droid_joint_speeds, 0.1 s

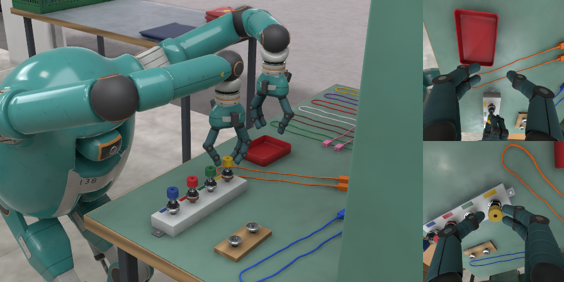R joints 140 19 -80 77 108 -89 21, 432 157 95, 0 0 -100, 39 92 0, 30, tips 0 -24 146, 12 23 146, -12 23 146. L joints 147 104 -101 118 -70 93 44, 427 346 120, 0 0 -100, 100 1 0, 46, tips 0 32 146, 12 -31 147, -12 -31 147. Torso joints 325. Base. Camera 1192 -771 704, -60 68 -42, 75 66 0

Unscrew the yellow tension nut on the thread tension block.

[0.07, 0.05, -0.11, 0.07, 0.11, 0.15, 2.02, 0.76, 0.000, 0.000, 0.000, 0.000, 0.000, 0.000, 0.000, 0.000, 0.000, 0.00, 0.00, 0.00, 0.00, 0.00, 0.00, 0.00, 0.64, 0.000, 0.000, 0.000, 0.000, 0.000, 0.000, 0.000, 0.000, 0.000, 0.000, 0.000, 0.000, 0.00]
